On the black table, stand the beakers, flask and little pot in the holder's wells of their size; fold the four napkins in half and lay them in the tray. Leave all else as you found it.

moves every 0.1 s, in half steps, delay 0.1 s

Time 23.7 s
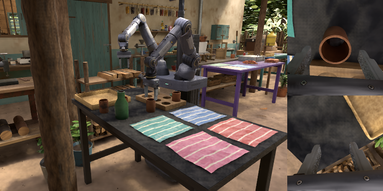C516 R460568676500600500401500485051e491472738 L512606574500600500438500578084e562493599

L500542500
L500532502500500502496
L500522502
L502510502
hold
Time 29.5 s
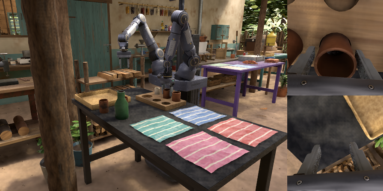C516 R460568676500600500401500485051e491473738 L544612625500600500438500578070e562477621

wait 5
L502490500
L502476500
L502456500
L502438502
L491430496
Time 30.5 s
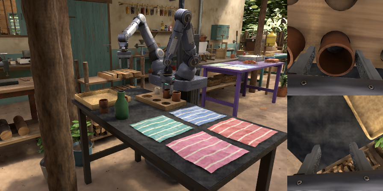C516 R460568676500600500401500485051e491472738 L544605625500600500438500578070e575473621

L470432485
L448450474500500500503
L430476464
L419496460500500500505
L415500457
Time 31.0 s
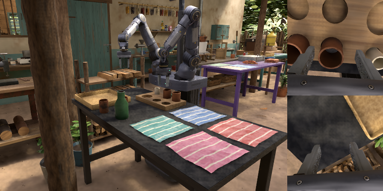C516 R460568676500600500401500485051e491473738 L531593618500600500438500578075e577473620

L417500459
L417500457
L415500457498500500504
L415498457
L417498459500500502500
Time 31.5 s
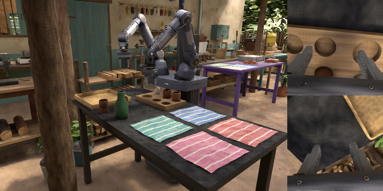C516 R460568676500600500401500485051e491472738 L508593606501600500438501578079e562480615

L417498459e450542475
L417500457500500502503
L419500458
L415500459
L419504460
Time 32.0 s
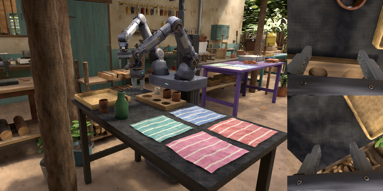C516 R460568676500600500401500485051e491472738 L485593595500600500438500578082e548493610

L427514461
L439526468
L456528478500500502503
L470524485
L486514491
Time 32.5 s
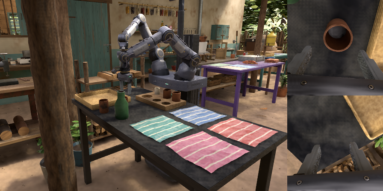C516 R460568676500600500401500485051e491472738 L469599586500600501438500578082e536507608

hold
L502500500
hold
hold
hold
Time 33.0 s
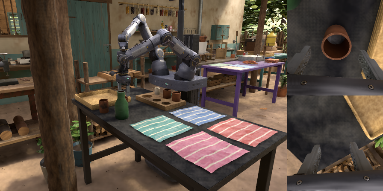C516 R460568676500600500401500485051e491472738 L467600586500600500438500578085e535508608

hold
L502508500500500500497
L500520502500500500494
L500536502
L498544500
L500548500500500500496
L500540502500500500495
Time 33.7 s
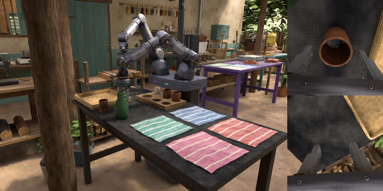C516 R460568676500600500401500485051e491472738 L467609586500600500438500578075e532513607

L500530502
L500520500
L502510500
hold
hold
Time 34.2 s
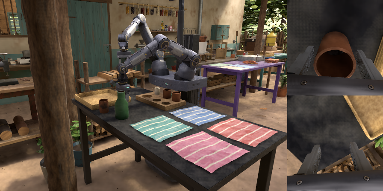C516 R460568676500600500401500485051e491472738 L466615586500600500438500578074e531516606

L502498500500500500494
hold
hold
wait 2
L502498500498500500494
hold
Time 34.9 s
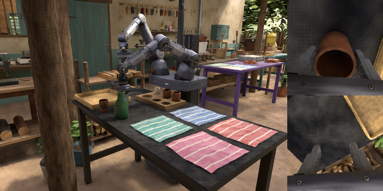C516 R460568676500600500401500485051e491472738 L466615586500600500438500578062e531516607

L502498502500500500494
hold
L502498500500500500494
hold
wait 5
L504484499
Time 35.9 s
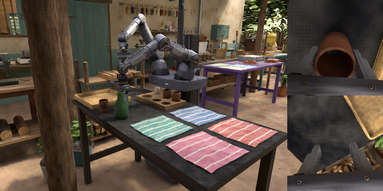C516 R460568676500600500401500485051e491472738 L466615586501600500438500578059e531516607

L504466499
L506444501
L511434505
L536438506
L562454506
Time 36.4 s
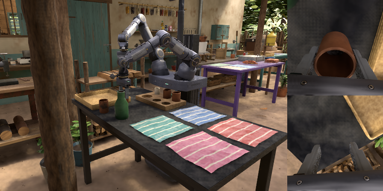C516 R460568676500600500401500485051e491472738 L470602586500600500438501578059e536507608

L581472504
L589488505
L591494506
L591496506
L590496508
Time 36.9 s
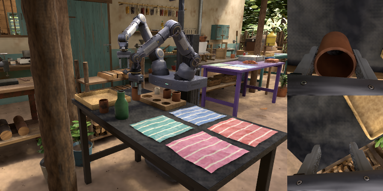C516 R460568676500600500401500485051e491472738 L493599587500600500438500578059e552492607

L590496508
L593496506
L593496506
L592494508
L590494508
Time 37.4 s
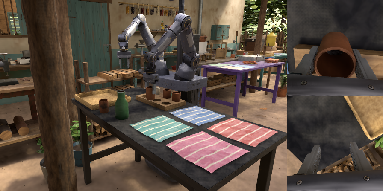C516 R460568676500600500401500485051e491472738 L517598589500600500438500578059e568482608

L591496506
L589500507
L572512506
L556524504e523502491
L530528503500500500500
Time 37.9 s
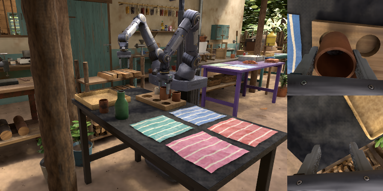C516 R460568676500600500401500485051e491473738 L538601591500600500438500578059e580479609

L510524502
L502514502
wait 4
L500498500
hold
L500498502
